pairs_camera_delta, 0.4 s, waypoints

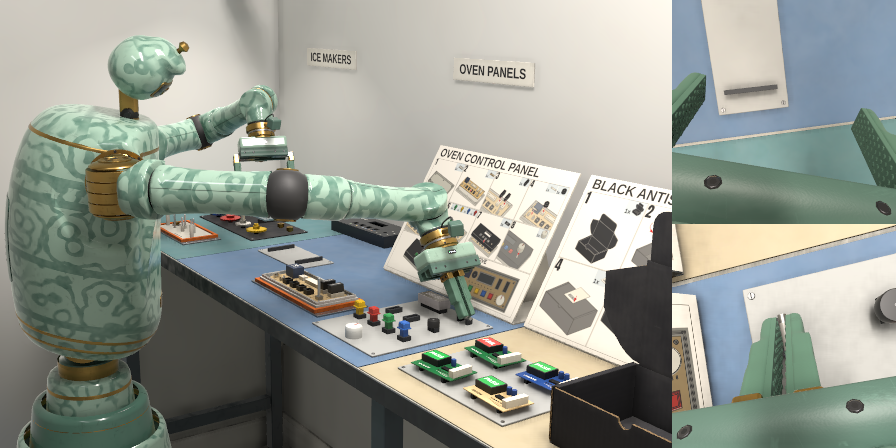R 233 157 1634, 30 91 -27, -85 13 -51, 5. L -163 -82 2105, 10 98 -18, -97 6 -23, 110. Base. Camera 556, 0 -97 -23

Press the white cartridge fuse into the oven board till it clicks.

R: position x=-4 y=-25 z=-4 rotation rx=+0.1 ry=+0.0 rz=-0.1 grip=-5 | L: position x=+0 y=+0 z=+0 | base forward=+0 left=+0 turn_left=+0.0
